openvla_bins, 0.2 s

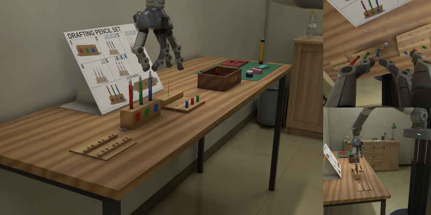R -34 -138 1294, -8 97 24, 80 -8 60, 10, tips 0 -18 176, 30 97 176, 0 15 178, -30 97 175. Base. Camera 417, 1 -96 -29

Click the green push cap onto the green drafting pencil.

142 112 136 128 134 128 31 128 128 128 128 139 120 128 129 128 128 136 123 128 128 128
